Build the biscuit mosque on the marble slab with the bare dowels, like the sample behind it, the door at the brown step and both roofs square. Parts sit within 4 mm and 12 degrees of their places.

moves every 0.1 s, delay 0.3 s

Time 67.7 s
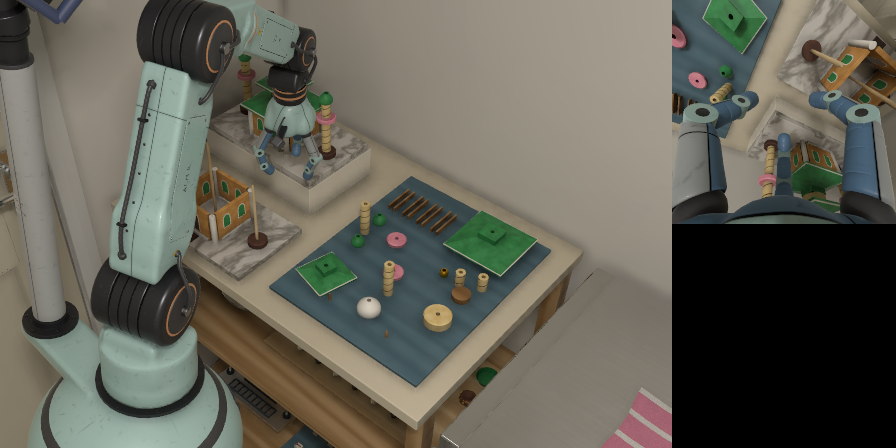C543 R485751560498600501426498567065t500459647i535520647m465520647e455644494

R550514493
R550513493
R550512493
R550513494500500498500
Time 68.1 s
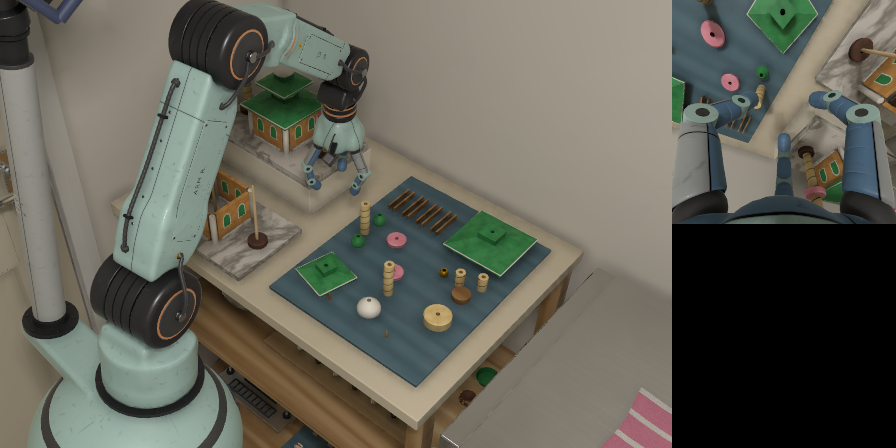C543 R507757556498600501426498567065t500459647i535520647m465520647e465650498

R550513495
R551512495
R551511495499500499500
R550511495
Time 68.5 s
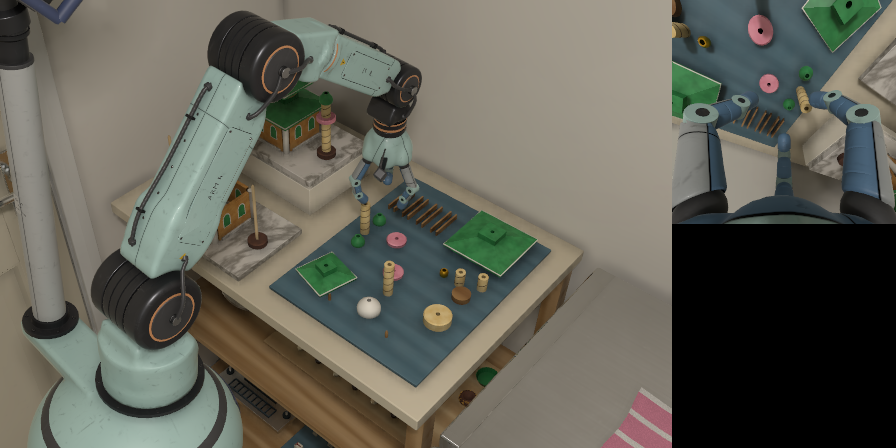C543 R529763553499600501426498567065t500459647i535520647m465520647e477658501

R551511496
R551510496
R549510497
R543510498
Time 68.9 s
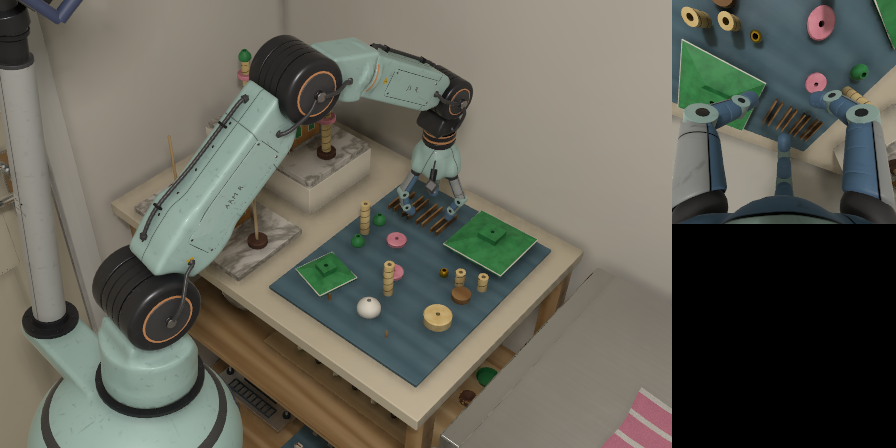C543 R551767551499600500426499567065t500459647i535520647m465520647e490671504

R534509498
R526508499
R514505500
hold
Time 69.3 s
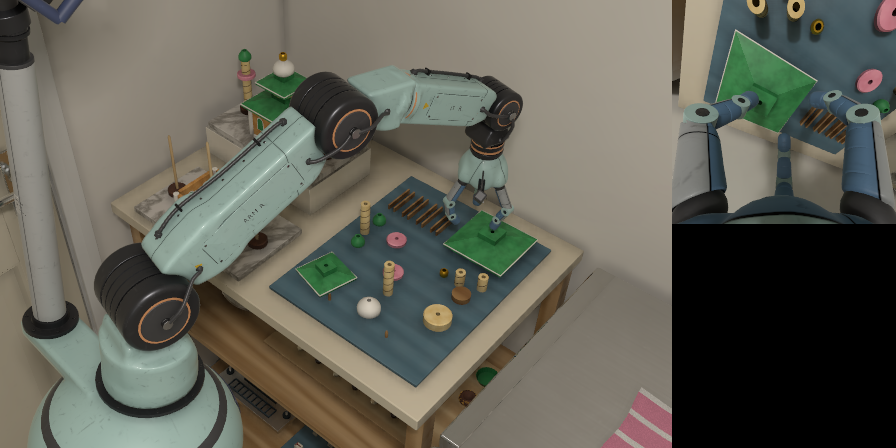C543 R571772549499600500426499567065t500459647i535520647m465520647e502688505

hold
R499500500
R500502500t500505500i496497500m504497500
R500510500
